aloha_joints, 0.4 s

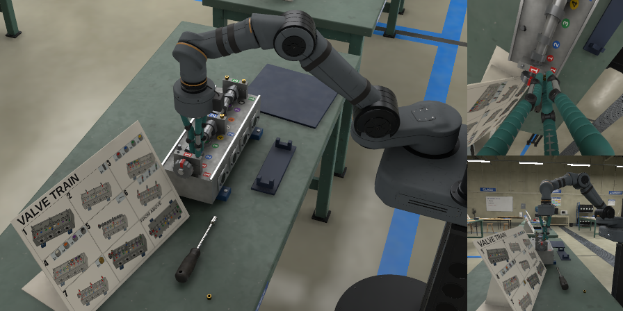R joints -32 17 39 73 -23 81 -163, 611 202 186, -1 0 -100, -41 -91 0, 8. Torso joints 756. Base. Camera 58 1404 1320, 27 -70 -66, -93 -36 1
[-0.566, 0.291, 0.675, 1.276, -0.404, 1.415, -2.845, 0.07, 0.756, 0.000, 0.000, 0.000]

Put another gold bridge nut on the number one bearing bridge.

[-0.580, 0.305, 0.682, 1.291, -0.395, 1.384, -2.790, 0.00, 0.756, 0.000, 0.000, 0.000]
